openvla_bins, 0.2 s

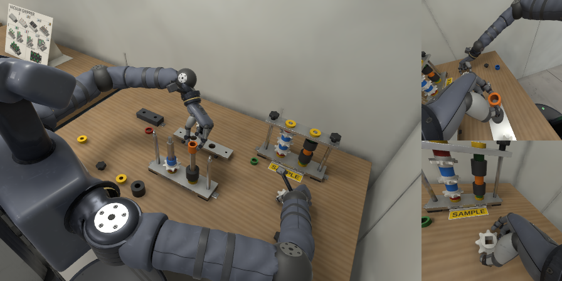R 286 204 1001, -25 33 91, 90 -28 35, 44, tips 15 6 124, 15 86 125, 6 44 74, -10 40 66, -21 39 60. L -57 14 910, -29 91 28, -86 -38 34, 15, tips 15 -25 124, 15 -65 125, 7 -45 63, -10 -43 57, -22 -42 51. Camera 849, 4 -73 -69

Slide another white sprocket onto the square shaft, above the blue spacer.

128 131 131 128 128 128 80 128 136 128 128 126 128 128 128 128 128 128 128 128 128 128 128 135 136 128 128 128 1 128 128 128 128 128 128 128 128 127 128 128 128 128 128 128
